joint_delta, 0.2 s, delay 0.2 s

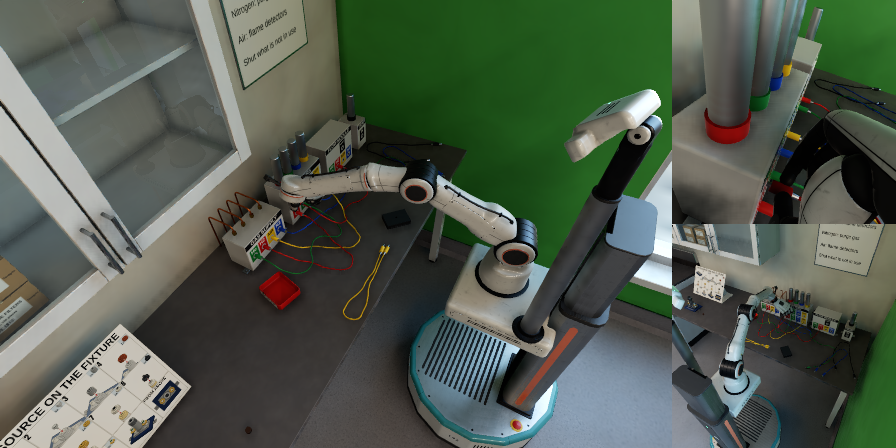R joints -14 52 58 -67 81 104, 849 43 941, 34 0 -94, -1 -100 -1, 1, tips 23 50 154, 26 80 157, 9 64 89, -14 61 79, -32 60 72. Torso joints 507. Base. Camera 70 903 2049, 39 -55 -73, -86 -51 -7

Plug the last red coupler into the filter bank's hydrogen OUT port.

R497477545502484521508t500494500i499507500m500498507r500497504l501498505 B500500500
